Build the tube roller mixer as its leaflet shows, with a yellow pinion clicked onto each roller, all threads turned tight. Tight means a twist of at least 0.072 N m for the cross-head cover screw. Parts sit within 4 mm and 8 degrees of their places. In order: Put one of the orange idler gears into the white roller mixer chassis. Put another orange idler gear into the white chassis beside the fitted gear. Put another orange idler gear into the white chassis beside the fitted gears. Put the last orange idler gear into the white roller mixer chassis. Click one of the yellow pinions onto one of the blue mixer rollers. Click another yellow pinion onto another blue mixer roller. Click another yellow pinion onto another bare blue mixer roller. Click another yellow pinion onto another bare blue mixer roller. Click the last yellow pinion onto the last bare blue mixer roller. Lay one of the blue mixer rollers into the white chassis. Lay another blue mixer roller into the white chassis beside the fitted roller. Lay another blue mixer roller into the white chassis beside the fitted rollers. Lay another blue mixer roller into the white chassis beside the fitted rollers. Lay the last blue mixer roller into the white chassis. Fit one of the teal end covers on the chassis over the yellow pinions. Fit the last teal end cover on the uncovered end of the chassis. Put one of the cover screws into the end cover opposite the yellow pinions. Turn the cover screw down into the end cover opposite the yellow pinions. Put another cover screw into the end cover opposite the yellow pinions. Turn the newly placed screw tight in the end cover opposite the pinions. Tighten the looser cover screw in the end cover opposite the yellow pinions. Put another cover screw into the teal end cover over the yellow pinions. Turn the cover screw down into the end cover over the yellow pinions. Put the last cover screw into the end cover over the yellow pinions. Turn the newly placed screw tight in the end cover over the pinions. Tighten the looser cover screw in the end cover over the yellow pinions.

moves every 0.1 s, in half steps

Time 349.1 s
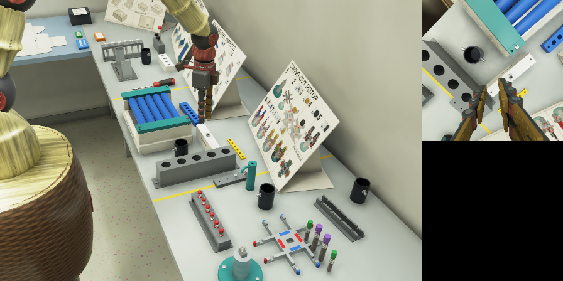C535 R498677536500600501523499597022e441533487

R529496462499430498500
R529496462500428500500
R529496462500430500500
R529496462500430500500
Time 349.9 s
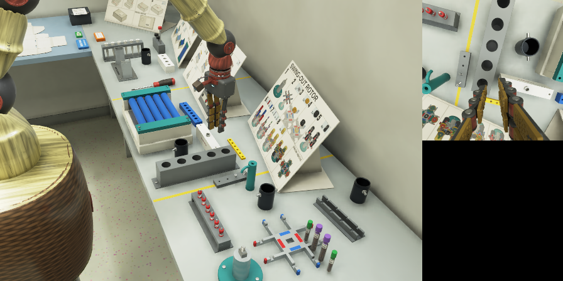C535 R510677522500600501432500573022e447533479

R531496461500430500500
R528498461499430498500
R528500461499430498500
R528502464500430500500
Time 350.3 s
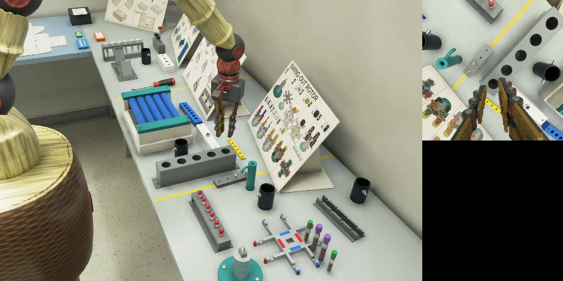C535 R516677515500600500406500533022e450534476

R529506462500430500500
R529512462500430500500
R529522462499430498500
R526534465499432498500
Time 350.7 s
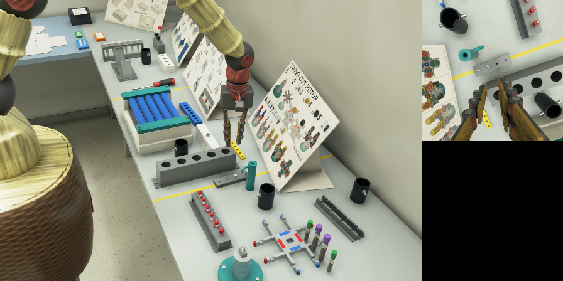C535 R522681508500600500401500486022e454537473

R521556469500440500500
R517572477502454499500
R509580486502474499500
R502570493
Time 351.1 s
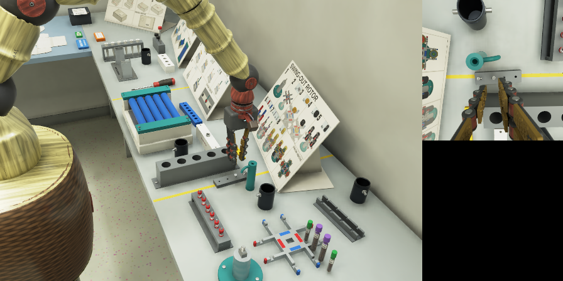C535 R525696504500600500409500459022e461546473

R500548497500498497500
R499528498
R498510497
R498500497500500500500
